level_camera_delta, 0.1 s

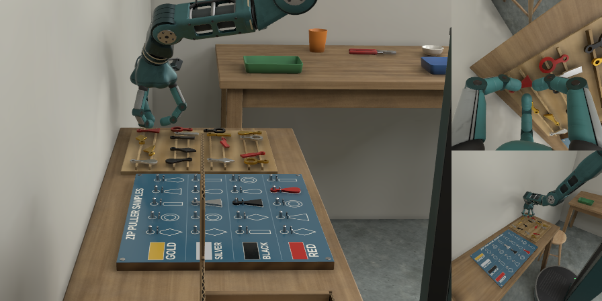R -148 473 1529, 0 100 0, 51 0 -86, 21, tips 0 -19 137, 16 10 137, -17 10 137. Base. Camera 1302, 1 33 95, 100 -2 0

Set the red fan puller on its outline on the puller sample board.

R500510500500500500501t500500500i499500500m500500500 B500500500
